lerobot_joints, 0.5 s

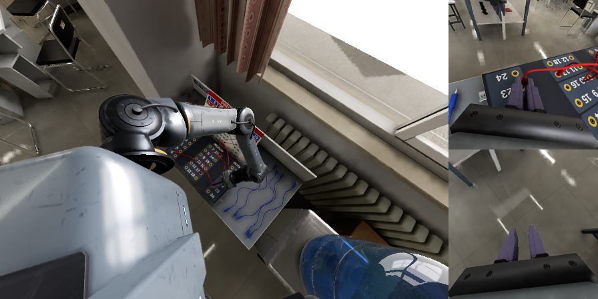R joints -2 3 -116 73 -35 -47 145, -278 33 820, -51 5 -86, -2 100 7, 24. L joints 56 17 -125 70 -71 29 141, 158 185 878, -83 1 -56, 2 100 0, 10. Torso joints 639. Base. Head 74 69. Camera 175 54 1746, 10 35 -93, 96 -27 0
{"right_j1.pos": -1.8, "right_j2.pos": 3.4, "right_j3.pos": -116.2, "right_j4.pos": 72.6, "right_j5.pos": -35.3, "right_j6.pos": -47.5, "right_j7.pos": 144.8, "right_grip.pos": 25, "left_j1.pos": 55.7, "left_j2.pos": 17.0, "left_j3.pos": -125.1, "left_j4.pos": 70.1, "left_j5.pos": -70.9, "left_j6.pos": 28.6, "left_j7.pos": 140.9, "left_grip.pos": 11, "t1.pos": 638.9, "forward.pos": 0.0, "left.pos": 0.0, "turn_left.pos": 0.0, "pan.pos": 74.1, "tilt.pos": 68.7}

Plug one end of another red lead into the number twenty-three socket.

{"right_j1.pos": -1.8, "right_j2.pos": 3.5, "right_j3.pos": -116.2, "right_j4.pos": 72.8, "right_j5.pos": -35.3, "right_j6.pos": -47.6, "right_j7.pos": 144.9, "right_grip.pos": 25, "left_j1.pos": 54.0, "left_j2.pos": 16.2, "left_j3.pos": -125.4, "left_j4.pos": 67.6, "left_j5.pos": -68.8, "left_j6.pos": 26.9, "left_j7.pos": 140.3, "left_grip.pos": 0, "t1.pos": 638.4, "forward.pos": -0.2, "left.pos": -0.1, "turn_left.pos": 0.0, "pan.pos": 74.1, "tilt.pos": 68.7}
